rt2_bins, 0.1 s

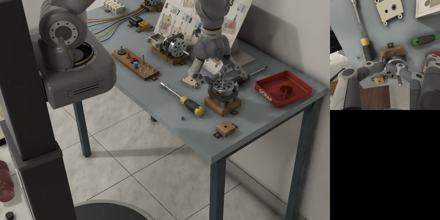R 506 -10 99, 0 0 -100, 100 -8 0, 3, tips 0 -15 158, 30 110 168, 0 11 160, -30 111 168. Camera -217 -1133 1046, 34 70 -62, 88 -47 -4

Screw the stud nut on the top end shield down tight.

0 128 128 128 128 128 149 246 128 127 128 128 128 128 128 129 128 128 128 128
